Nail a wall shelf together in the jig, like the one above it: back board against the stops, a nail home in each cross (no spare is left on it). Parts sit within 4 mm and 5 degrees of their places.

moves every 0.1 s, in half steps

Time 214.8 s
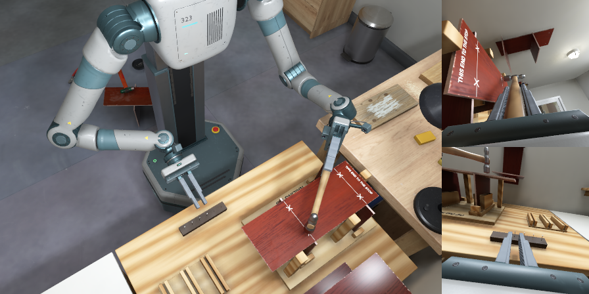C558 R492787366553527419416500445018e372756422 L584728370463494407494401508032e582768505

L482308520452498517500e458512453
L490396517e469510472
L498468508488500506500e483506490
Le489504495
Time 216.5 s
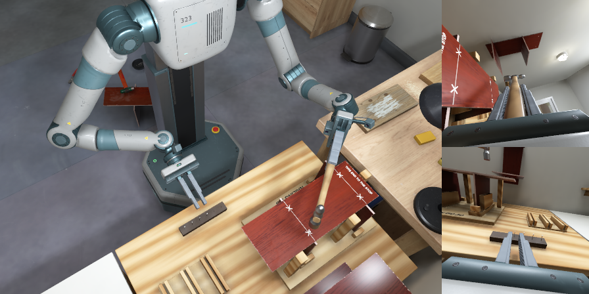C558 R492787365553527419416500445018e372756422 L586730369463498407493400505032e583767504

L496400513465500512500e474510476
L495462506494498504500e498502495
L506596496531500486500e530486512
L502560501513500495500e507498512
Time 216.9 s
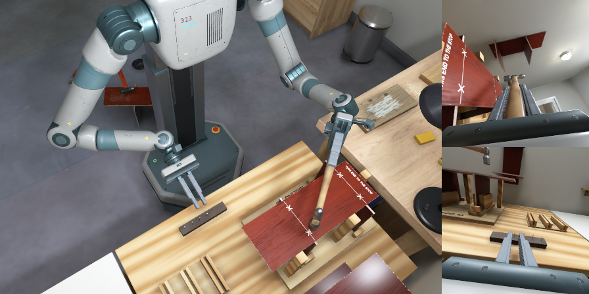C558 R492787365553527419416500445018e372756422 L586731369463499407492400505032e584767505

L496390513464500514500e469512472
L497460505496498505500e499500493
L508596497533500487500e530484512
L502560501515500496500e507498512
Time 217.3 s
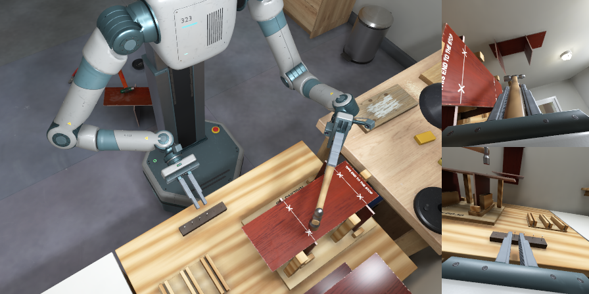C558 R492787365553527419416500445018e372756422 L586731369462499407492400504032e585767505

L494390513464500516500e468512474
L496462505494498504500e498500495
L508596497531500486500e529486514
L504562502513500495500e506498512
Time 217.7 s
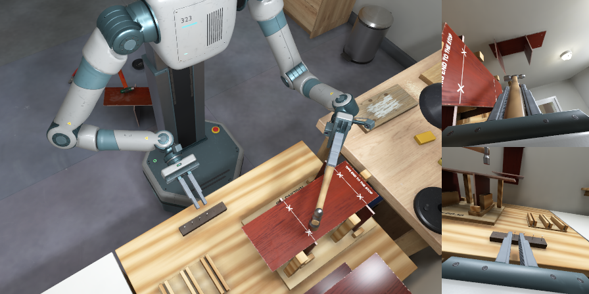C558 R492787365553527419416500445018e372756422 L586731369462499407492400504032e585767505

L496390513464500516500e468514474
L497462505493498505500e496502494
L509596495531500486500e530486512
L504562502515500496500e506498512
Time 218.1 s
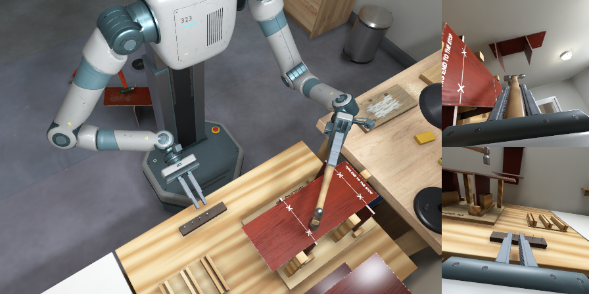C558 R492787365553527419416500445018e372756422 L586731369462499407492400504032e585767505

L496390513464500514500e468512474
L497460505493498505500e495502496
L509596495531500486500e527486513
L503562499515500496500e505498513
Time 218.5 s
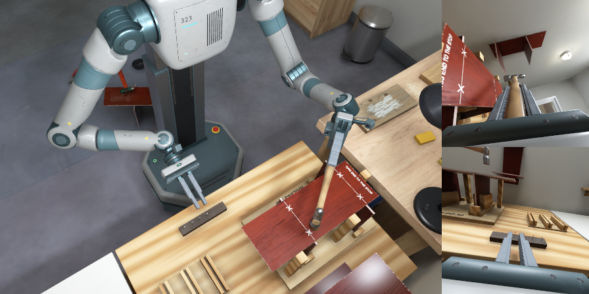C558 R492787365553527419416500445018e372756422 L586731369462499407492400504032e585767505

L494392513464500516500e467514475
L496462505493498505500e495502496
L510596498531500486500e527486513
L504560502515500496500e506498514
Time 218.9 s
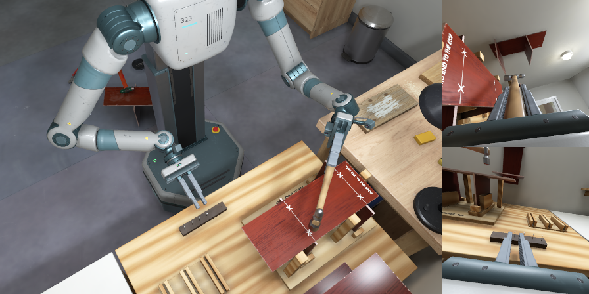C558 R492787365553527419416500445018e372756422 L586731369462500407491400504032e586766505

L495390515464500516500e467514475
L496462505493498505500e495504496
L509596495531500486500e527486513
L504562500513500495500e506498512
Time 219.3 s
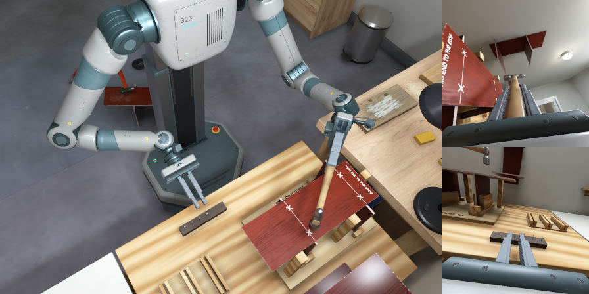C558 R492787365553527419416500445018e372756422 L586731369462500407492400504032e586766505

L496390513464500516500e467514475
L497460505493498505500e495502496
L510594498528500487500e525488512
L502562501513500495500e503500512
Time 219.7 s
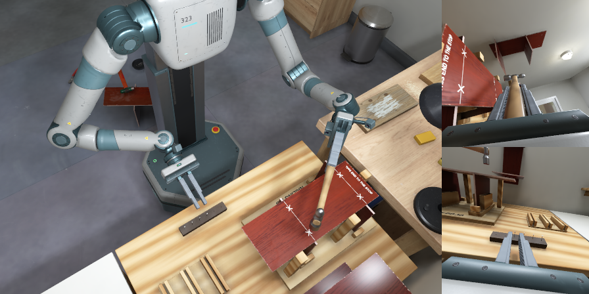C558 R492787365553527419416500445018e372756422 L586731370462500407492400504032e586766505

L494392513464500516500e467514475
L496460505493498505500e495502496
L510594498528500487500e525486512
L502562501512500497500e503500512
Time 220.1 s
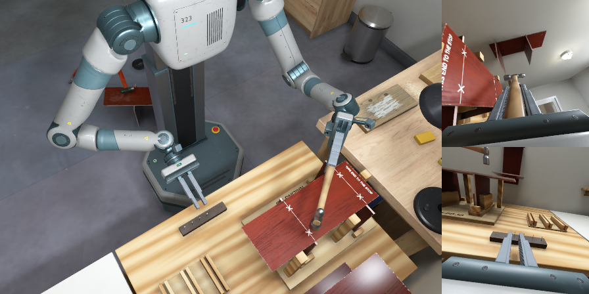C558 R492787365553527419416500445018e372756422 L586731370462500407491400504032e586766506

L496390513464500516500e467514475
L496458505493498505500e496502494
L511594496528500487500e523488511
L503562499513500495500e503500512
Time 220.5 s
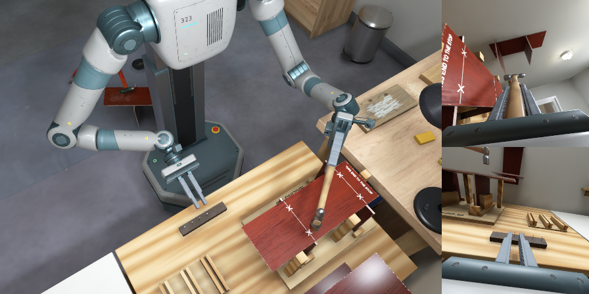C558 R492787365553527419416500445018e372756422 L586725370462493408493401510032e587766506

L493364514456500519500e460516468
L485300517447498523500e457516455
L490336517e466512459
L495446511480500510500e473512483
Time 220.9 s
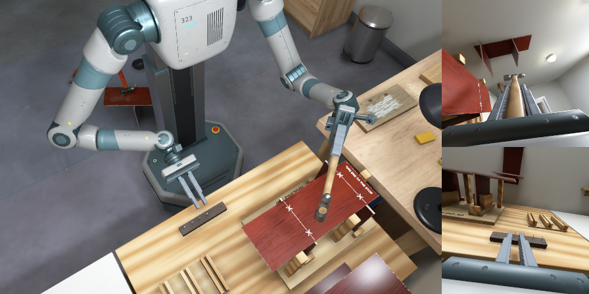C558 R492787365553527419416500445018e372756422 L585713371463480409498402522032e582768501

Le486506493
hold
hold
L496498505
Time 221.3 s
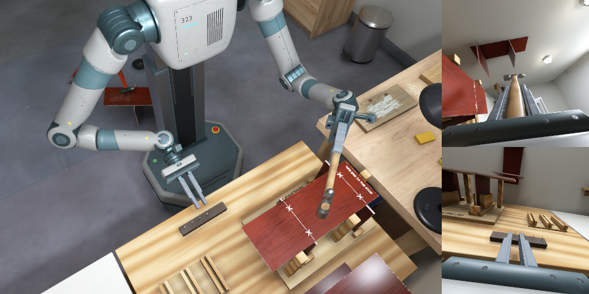C558 R492787365553527419416500445018e372756422 L585710372464476410501403525032e582768501

L493500505
L490504506
L494530504503500499500
L507658490541500484500e521494535
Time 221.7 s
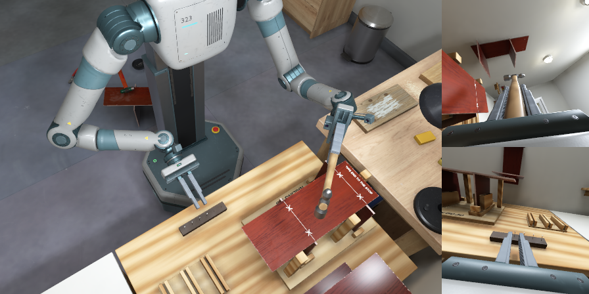C558 R492787365553527419416500445018e372756422 L584712372464477410500403525032e581769502

L521756484570500474500e547482545
L512612494529500490500e516496521
L491400514465500512500e467514477
L494462504496498505500e497502496
